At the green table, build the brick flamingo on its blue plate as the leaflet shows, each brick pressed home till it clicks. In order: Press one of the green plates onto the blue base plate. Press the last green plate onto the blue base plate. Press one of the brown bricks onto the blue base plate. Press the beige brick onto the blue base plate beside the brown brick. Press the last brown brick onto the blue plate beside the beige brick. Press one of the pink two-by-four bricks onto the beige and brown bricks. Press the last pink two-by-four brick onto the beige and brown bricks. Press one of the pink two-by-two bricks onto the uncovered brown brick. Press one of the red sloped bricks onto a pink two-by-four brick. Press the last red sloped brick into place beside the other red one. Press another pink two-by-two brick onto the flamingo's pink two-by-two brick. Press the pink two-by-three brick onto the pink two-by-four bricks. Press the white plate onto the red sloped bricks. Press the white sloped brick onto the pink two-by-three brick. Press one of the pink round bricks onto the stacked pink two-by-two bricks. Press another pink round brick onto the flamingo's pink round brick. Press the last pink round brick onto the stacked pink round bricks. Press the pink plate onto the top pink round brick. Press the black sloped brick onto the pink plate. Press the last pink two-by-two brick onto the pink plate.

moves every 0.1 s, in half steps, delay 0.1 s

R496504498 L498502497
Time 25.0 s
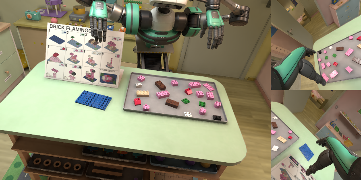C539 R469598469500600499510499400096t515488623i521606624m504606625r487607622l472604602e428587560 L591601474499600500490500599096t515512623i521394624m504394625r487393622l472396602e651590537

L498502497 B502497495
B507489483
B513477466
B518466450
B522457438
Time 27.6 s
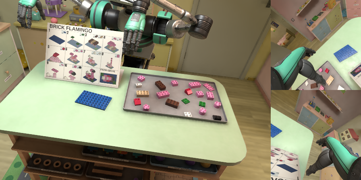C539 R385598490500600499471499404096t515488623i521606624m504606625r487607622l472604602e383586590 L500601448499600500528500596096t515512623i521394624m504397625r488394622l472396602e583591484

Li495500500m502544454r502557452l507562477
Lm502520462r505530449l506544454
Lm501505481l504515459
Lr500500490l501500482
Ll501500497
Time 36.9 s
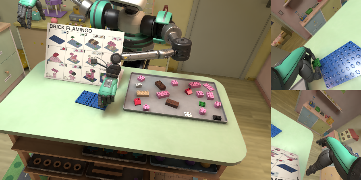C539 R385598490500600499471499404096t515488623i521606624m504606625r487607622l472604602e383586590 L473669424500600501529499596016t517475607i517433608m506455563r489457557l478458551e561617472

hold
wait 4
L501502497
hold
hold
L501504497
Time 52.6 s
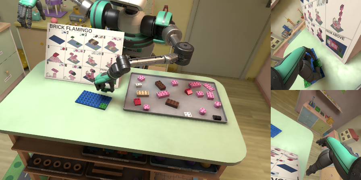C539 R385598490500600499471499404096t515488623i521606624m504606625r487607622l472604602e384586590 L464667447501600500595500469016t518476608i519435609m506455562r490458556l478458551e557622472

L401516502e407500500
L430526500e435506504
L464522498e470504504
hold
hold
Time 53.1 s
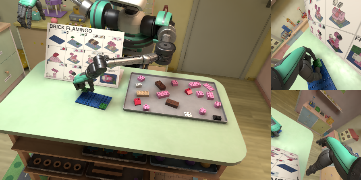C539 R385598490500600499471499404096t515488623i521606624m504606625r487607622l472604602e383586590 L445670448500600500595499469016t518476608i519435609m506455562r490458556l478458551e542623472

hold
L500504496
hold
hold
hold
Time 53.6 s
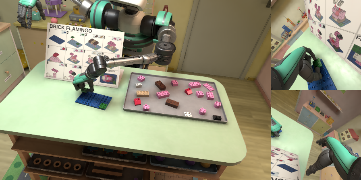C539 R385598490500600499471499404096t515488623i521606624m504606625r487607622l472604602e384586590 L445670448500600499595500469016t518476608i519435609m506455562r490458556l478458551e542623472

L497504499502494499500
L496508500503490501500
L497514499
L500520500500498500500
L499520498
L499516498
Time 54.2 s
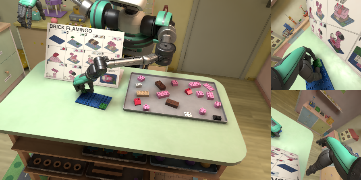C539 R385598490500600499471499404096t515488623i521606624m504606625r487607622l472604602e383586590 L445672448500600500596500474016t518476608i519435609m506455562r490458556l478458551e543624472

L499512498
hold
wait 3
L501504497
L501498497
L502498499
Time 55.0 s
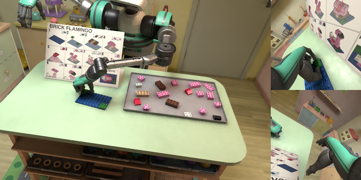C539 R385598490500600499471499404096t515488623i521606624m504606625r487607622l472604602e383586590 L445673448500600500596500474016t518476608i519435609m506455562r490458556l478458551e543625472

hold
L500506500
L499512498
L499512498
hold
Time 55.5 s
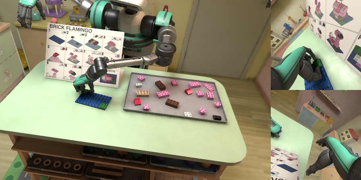C539 R385598491500600499471499404096t515488623i521606624m504606625r487607622l472604602e384586590 L445673448500600500596500474016t518476608i519435609m506455562r490458556l478458551e543625472

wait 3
Lt499496498i500507497
L499504498t501500500i500501500
L501502497t500501500i500499500
L502500496t500502500i500498500
L502492496t500503500i500497500
L501486497t500504500i500497500
L499490498t499504499i499493499m500501505r500501502l500501501
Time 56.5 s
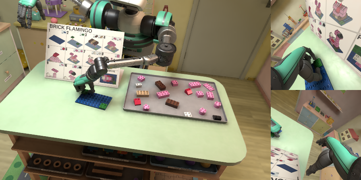C539 R385598490500600499471499404096t515488623i521606624m504606625r487607622l472604602e383586590 L446671448500600500596500474021t518480608i518432609m506455562r490458556l478458551e544624472

L499498498t499501499i499495499m500501506r500502506l501502505
Lt499499499m500499507r500500505l500501504
Li499500499m500500506r500500503l500501502
Lt500499500m500501505r500500502l500500502
Lt500499500r500500502l500500503
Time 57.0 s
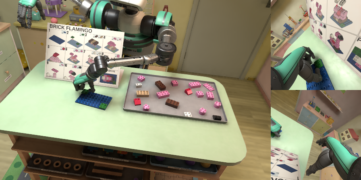C539 R385598490500600499471499404096t515488623i521606624m504606625r487607622l472604602e383586590 L446671448500600500596500474024t517480607i517427607m506456572r490459562l478460556e544624472

Lt500497500i500503500m500500502r500501504l501501504
L498504497t501491500i501508501
L497504495t501488500i501512501
Li501511500
Lt500494499i501506499
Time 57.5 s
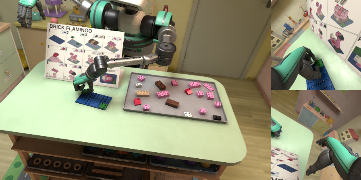C539 R385598490500600499471499404096t515488623i521606624m504606625r487607622l472604602e383586590 L445671448500600500596500474006t518469607i518439608m506456574r490460566l479461560e543624472

L501504497t500496499
L501506497t500506499i501503499l500500499
Lt500503499i501505498m500500497r500499498l500500498
Lt500499500i500500501m500500501r500499500l500499500
Lt500497501i499498501m500500501r500500501l500500501
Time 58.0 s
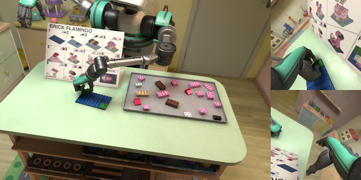C539 R385598490500600499471499404096t515488623i521606624m504606625r487607622l472604602e383586590 L445671448500600500596500474003t518468606i519444607m506456573r490459565l478461559e543624472

L499504498t500496501
Lt500499499i500501499r500501500l501500500
Lt500498500i500499500
Lt500499500i500499500
L499508498
L499514498
L499518498
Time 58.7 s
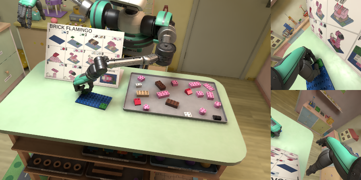C539 R385598490500600499471499404096t515488623i521606624m504606625r487607622l472604602e383586590 L445672448500600500596500474001t518465606i518441608m506456574r490460566l479461559e543625472

L501518497
L501524497i500500501e503498498
L500524496i500501500
L500524496t500497499i500503499m500500497r500499498l500500498
Li500503499r500500497
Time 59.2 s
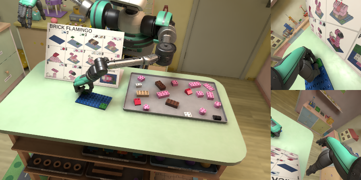C539 R385598491500600499471499404096t515488623i521606624m504606625r487607622l472604602e383586590 L445673448499600500596501474000t518464604i519442606m506456574r490460566l479461559e543625472

Lm500500497r500500497l501500497
L502520496m500500497r500500497
Lm500500497r500500497l501500498
L502520496m500500497r500500497l500500498
L502524496
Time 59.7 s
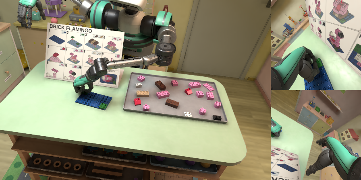C539 R385598491500600499471499404096t515488623i521606624m504606625r487607622l472604602e383586590 L445673448499600500596501474000t517461603i519444605m507456569r490460561l479461555e543625472

L502526496m500500497r500499497l500500498
L503526493t501501502i500500502m500500497l500499498
L503526493
Lm500499499r499498499l500499499
Ll500499500
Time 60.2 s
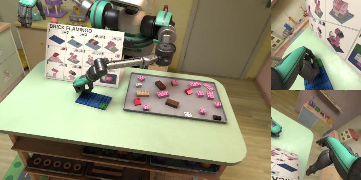C539 R385598491500600499471499404096t515488623i521606624m504606625r487607622l472604602e383586590 L445674448499600500596501474000t518460602i519444604m507455565r490458557l478459552e543625472

L504522495r500499500
L504500495t500504503i499497503m500501503r500500502l500500502
L504474495t500507504i499494503m500501507r500501504l501502503
L501460495t500510504i499492502m500501508l501502505
L501460497i499494501m500500506r500503504l500500503
L500480500t500504500r500502504l500500503
hold
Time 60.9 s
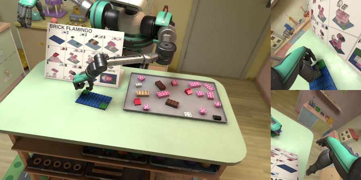C539 R385598490500600499471499404096t515488623i521606624m504606625r487607622l472604602e384586590 L446666448500600500596500474009t518470607i518436608m507457573r490461563l478461557e543622472

hold
Lr500499501l500500501
hold
Lt500503504i499496506
Lt500513514i497483515
Lt501527518i497469516
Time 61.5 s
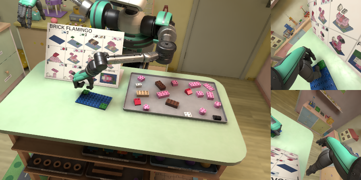C539 R385598491500600499471499404096t515488623i521606624m504606625r487607622l472604602e384586590 L445666448500600500596500474019t518476613i516428617m507456574r490460565l478461559e543622472

Lt499531512i499467507
Lt499525503
Lt497513498i501491498
Lt498507498
hold
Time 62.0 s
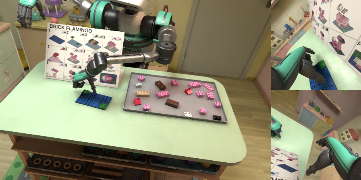C539 R385598490500600499471499404096t515488623i521606624m504606625r487607622l472604602e384586590 L445666448500600500596500474070t516510624i515395623m507456574r490460565l478461559e543622472

L501502497t499495501i500507502
L514492496500496500500t500487501i500515502
L534480494500488500500t500485501i500517501e547476497
L568480489500476500500t500488500i500512500e588470498
L599490487500464500500t500490500i500505500
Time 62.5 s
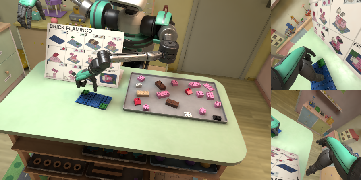C539 R385598490500600499471499404096t515488623i521606624m504606625r487607622l472604602e384586590 L452662447500600500598500482047t515496625i515413625m507456574r490460566l478461559e552618472

L619500484500458500500t500495500i500504500
L623502484500456500500
L626502484502454499500t500495500i500508500m500500498r500499499l501500499e626480538
L624502485501454497500t500501500i500501500m499500500r500500501l501500500e618480548
L624502485501454497500t500499500r500500501e609486556
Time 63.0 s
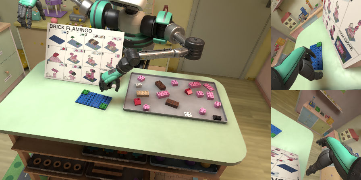C539 R385598490500600499471499404096t515488623i521606624m504606625r487607622l472604602e383586590 L481662444499600500598501518036t515489625i515420625m507456573r490460565l479461559e579616476

L626502484502456499500t500501500i500497500e602494564
L628502483502456499500m500500501
L625502483501454497500
L625504483501454497500
L625502483499454498500
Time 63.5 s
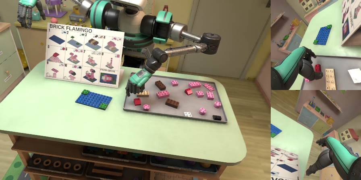C539 R385598490500600499471499404096t515488623i521606624m504606625r487607622l472604602e383586590 L517661440500600500581501559038t515490625i515417625m506457574r490460566l479461559e609616497

L626504484502456499500
L626502484502456499500
L623502484501456497500
L619504484501456497500
L595514487499464498500
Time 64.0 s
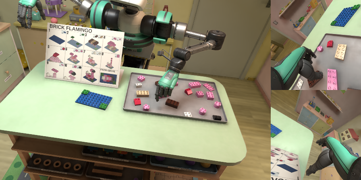C539 R385598490500600499471499404096t515488623i521606624m504606625r487607622l472604602e383586590 L549661437500600500552500585038t515490625i515417625m506457574r490460566l479461559e621619517

L568524489500476500500
L535522493502488499500
hold
L499504498
hold
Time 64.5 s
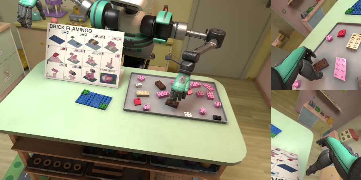C539 R385598490500600499471499404096t515488623i521606624m504606625r487607622l472604602e383586590 L559664436500600500541500591038t515490625i515417625m506457574r490460566l479461559e623620522

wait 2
L499506498t500495500i500505500
L499510498
L499518498i500505500
L499524498t500496500i500505500
L499524498i500505500
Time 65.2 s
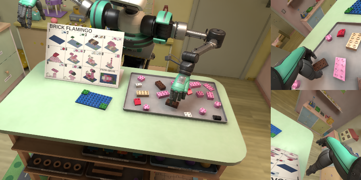C539 R385598490500600499471499404096t515488623i521606624m504606625r487607622l472604602e383586590 L558666436500600500542500591031t515485625i515422625m506457574r490460566l479461559e623620522

L499520498t500496500i500505500
Lt500496500i500505500
Lt500496500i500505500
L501504497t500495500i500505500
Lt500495500i500505500
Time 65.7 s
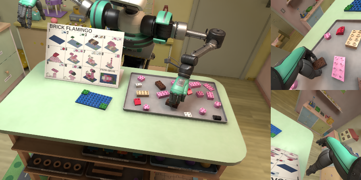C539 R385598490500600499471499404096t515488623i521606624m504606625r487607622l472604602e383586590 L558669436500600500542500591021t515479625i516430625m506457574r490460566l479461559e623620522

Lt500495500i500505500
Lt500499500i500501500
Lt500488497i501512497m500500499r500500499l500500499
Lt502476493i503523492m500500497r500500497l500500497
Lt503468488i505531487
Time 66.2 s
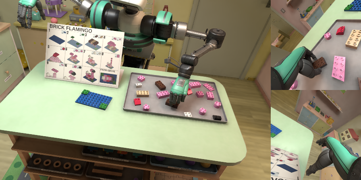C539 R385598490500600499471499404096t515488623i521606624m504606625r487607622l472604602e383586590 L559669436500600500542500591015t515475624i515434625m506457573r490460565l479461558e623620522

Lm500500497r500500497l501500497
L499500498t503468488i506532486m500500497r500500497
L499480498m500500497r500500497l501499498
L492460498500502500500m500500497r500500497l500500498
L460454499500516500500
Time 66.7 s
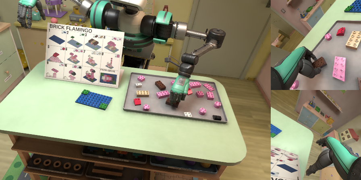C539 R385598490500600499471499404096t515488623i521606624m504606625r487607622l472604602e383586590 L558665436500600500542500591014t515474624i515434625m506456568r490460560l479460554e623620522

L422462498500534500500m500500497r500499497l500500498
L393480497500548500500
L380496495500554500500m500500497l500499498e462486422
L374504497500556500500e454482420
L376504496500556500500m500499498r499499499l500499499e444478419
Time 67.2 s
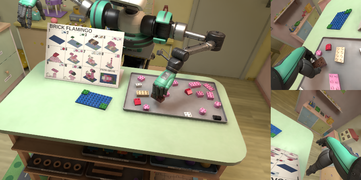C539 R385598490500600499471499404096t515488623i521606624m504606625r487607622l472604602e383586590 L532659435500600500574500567014t515474624i515434625m506456564r490459557l479460552e614617504

L375508498501556502500
L375506498501554502500
L375508498501554502500r500498499l500499500
L375508498501556502500
L374506497501556502500e394502433
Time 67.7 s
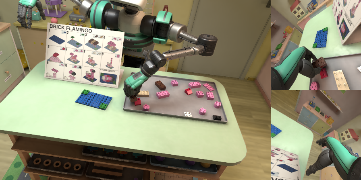C539 R385598490500600499471499404096t515488623i521606624m504606625r487607622l472604602e384586590 L500660435501600500597499523014t515474624i515434625m506455563r490457556l478458551e593616483

L374504497499554503500e389502443
L379506496498554501500e378506452
L384508498498552501500e373510464
L408520499501540502500e396512479
L438530498501526502500
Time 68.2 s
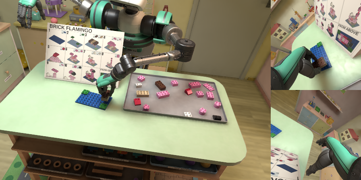C539 R385598490500600499471499404096t515488623i521606624m504606625r487607622l472604602e384586590 L470662435500600500598500478014t515474624i515434625m506455563r490457556l478458551e562618472

L470524497498514501500
L489510497
hold
hold
L501504497
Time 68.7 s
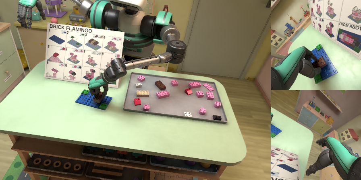C539 R385598491500600499471499404096t515488623i521606624m504606625r487607622l472604602e384586590 L466664435500600499596500472014t515474624i515434625m506455563r490457556l478458551e557620472

hold
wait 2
L501512497
L501522497
L502520496
L502512496
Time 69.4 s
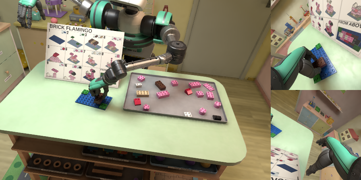C539 R385598490500600499471499404096t515488623i521606624m504606625r487607622l472604602e383586590 L467667435500600499596500472014t515474624i515434625m506455563r490457556l478458551e557621472

L501508497
L499510498
hold
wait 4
L501514497
L501520497
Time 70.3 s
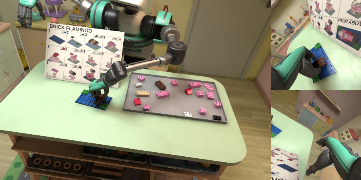C539 R385598491500600499471499404096t515488623i521606624m504606625r487607622l472604602e383586590 L467668435500600499596500473014t515474624i515434625m506455563r490457556l478458551e557621472

L501526497
L501530497502502499500
L501536497
L501542497
L501542497
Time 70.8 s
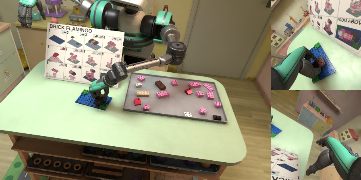C539 R385598491500600499471499404096t515488623i521606624m504606625r487607622l472604602e383586590 L467669435499600499596501472015t515474624i515434625m506455563r490457556l478458551e557623472

L502546496
L502546496
L502546496
hold
hold
L502522496t502483496i503516496
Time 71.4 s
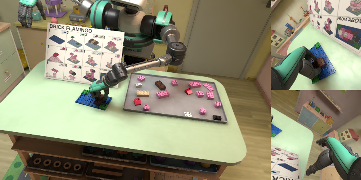C539 R385598491500600499471499404096t515488623i521606624m504606625r487607622l472604602e383586590 L467669435498600499596501472015t515475624i515435624m506455563r490457556l478458551e557623472

L502502496t500499500i500501500
L502500496t500501500i500499500
Lt500501500
Lt500502500i500499500
L500498500t500502500i500498500
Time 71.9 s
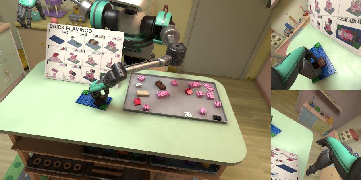C539 R385598490500600499471499404096t515488623i521606624m504606625r487607622l472604602e383586590 L467669434500600500596500472019t515478624i515432625m506455563r490457556l478458551e557623471

L499480498t500508500i500491500m500501504r500502504l501502502e503478501
L506460499500498500500t500512500i500486500m500501507r500501504l500501503
L540460508500490500500t500515500i500483500m500501507r500502507l500502505
L581474521502484499500t500516500i500482500m500500506l500501504
L611490529500478500500t500517500i500485501m500500504r500501505e634484531
